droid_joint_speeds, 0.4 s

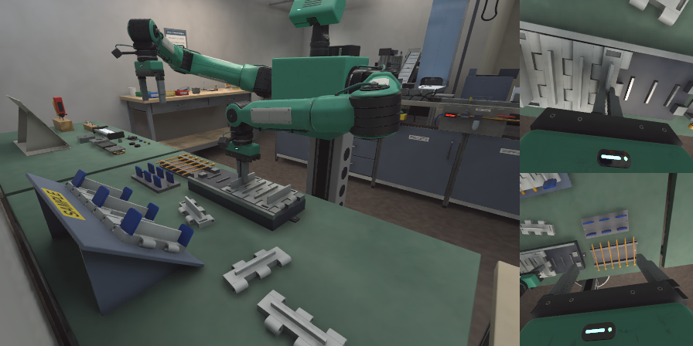R joints 113 56 -96 97 -75 102 -138, 576 -343 308, 0 0 -100, 0 -100 0, 110. L joints 87 21 -96 108 -95 84 88, 488 4 72, 0 0 -100, 0 -100 0, 5. Torso joints 603. Base. Camera 1035 563 409, -69 -62 -38, -66 75 0

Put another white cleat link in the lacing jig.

[0.00, 0.00, 0.00, 0.00, 0.00, 0.00, 0.00, 0.00, 0.00, 0.00, 0.00, 0.00, 0.00, 0.00, 0.00, 0.76, 0.000, 0.000, 0.000, 0.000]
